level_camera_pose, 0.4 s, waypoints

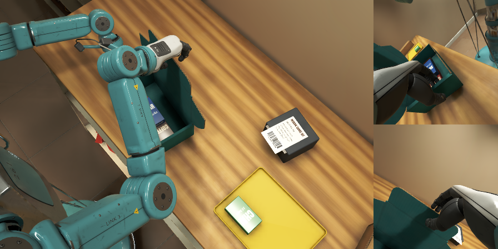R -50 792 559, 12 95 29, 81 -26 52, 29, tips 15 23 125, 21 67 126, 4 67 126. L -209 1018 617, 0 100 0, -58 0 82, 28, tips 15 -25 125, 21 -67 126, 4 -69 125. Base. Camera 1858, -1 90 43, 100 2 0
R487698390512595529581474552029t500500500i500500500m500500500 L448754404500600500442500582028t500500500i500500500m500500500 B500500500

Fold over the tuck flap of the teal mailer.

R487699390512595529581474552012t500508500i500490500m500490500 L448755404500600500442500582012t500492500i500511500m500508500
